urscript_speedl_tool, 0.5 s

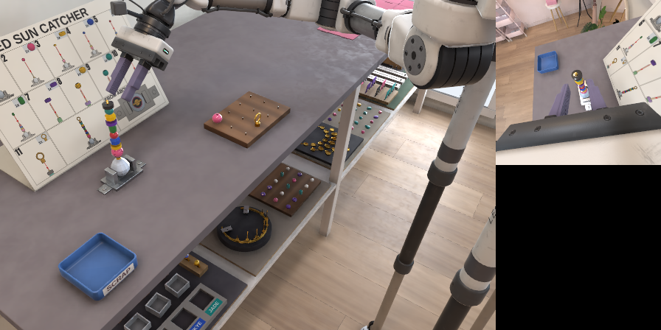R -238 493 793, -43 67 -60, -81 1 59, 32. Camera 696, 2 65 76, 100 -3 0

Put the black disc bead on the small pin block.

speedl(in_tool([0.029, -0.001, 0.034, 0.00, 0.00, 0.00]), a=5)
rq_move(180)
